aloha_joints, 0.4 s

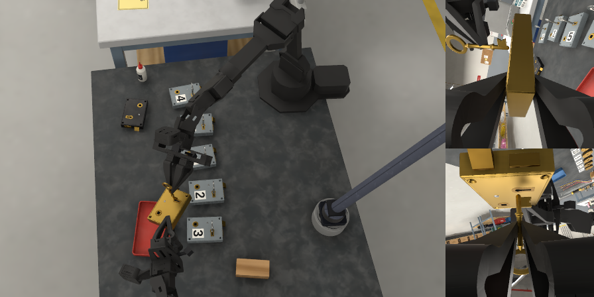R joints 43 14 86 50 30 -41, 437 -10 261, 32 83 -46, -84 48 27, 3. L joints 28 24 93 95 60 -13, 451 59 212, 1 -99 -15, -22 15 -96, 20. Camera 364 483 1400, -4 -46 -89, -100 6 2
[0.493, 0.412, 1.629, 1.662, 1.056, -0.235, 0.30, 0.753, 0.245, 1.495, 0.880, 0.519, -0.719, 0.05]

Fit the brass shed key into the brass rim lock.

[0.493, 0.412, 1.628, 1.662, 1.056, -0.235, 0.15, 0.756, 0.250, 1.499, 0.878, 0.520, -0.730, 0.00]
